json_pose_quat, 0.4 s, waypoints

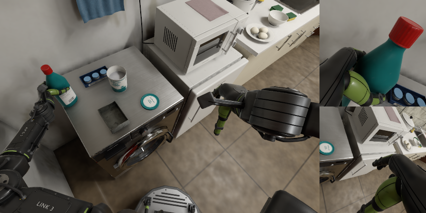R 361 26 413, 0 0 -100, 100 0 0, 96, tips 15 -12 123, 23 106 124, 6 106 125, -10 40 66, -21 39 60. L 542 684 134, 84 -20 -50, -24 -97 -1, 62, tips 15 -8 125, 21 -84 125, 4 -86 125, -12 -86 122, -28 -105 102. Camera 111 189 812, 51 0 -86, 13 -99 8
{"right": {"position": [0.361, 0.026, 0.413], "rotation": [0.000, -0.707, -0.707, 0.001], "gripper": 0.096, "thumb": [0.015, -0.012, 0.123], "index": [0.023, 0.106, 0.124], "middle": [0.006, 0.106, 0.125], "ring": [-0.010, 0.040, 0.066], "little": [-0.021, 0.039, 0.060]}, "left": {"position": [0.542, 0.684, 0.134], "rotation": [0.055, 0.860, -0.108, 0.495], "gripper": 0.062, "thumb": [0.015, -0.008, 0.125], "index": [0.021, -0.084, 0.125], "middle": [0.004, -0.086, 0.125], "ring": [-0.012, -0.086, 0.122], "little": [-0.028, -0.105, 0.102]}}

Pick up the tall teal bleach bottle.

{"right": {"position": [0.360, 0.026, 0.413], "rotation": [0.000, -0.708, -0.707, 0.000], "middle": [0.005, 0.106, 0.125], "ring": [-0.010, 0.040, 0.067]}, "left": {"position": [0.541, 0.683, 0.145], "rotation": [0.054, 0.860, -0.108, 0.497], "gripper": 0.047, "thumb": [0.017, -0.046, 0.116], "index": [0.020, -0.063, 0.122], "middle": [0.004, -0.072, 0.123], "ring": [-0.013, -0.081, 0.122], "little": [-0.028, -0.103, 0.103]}}
